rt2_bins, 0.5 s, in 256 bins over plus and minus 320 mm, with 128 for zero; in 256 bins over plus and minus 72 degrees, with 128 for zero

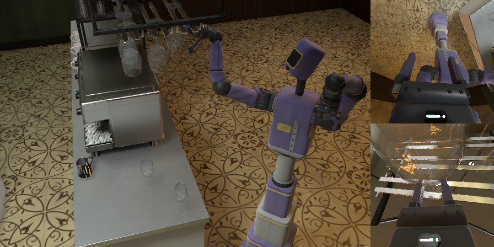R 199 -520 1057, 52 -76 39, 82 57 0, 34. L 290 160 831, -1 0 -100, 0 -100 0, 68. Camera 1455 275 1666, -67 -41 -61, -51 86 -2

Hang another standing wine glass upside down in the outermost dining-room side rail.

0 117 144 128 128 128 128 76 128 128 128 128 128 128 0
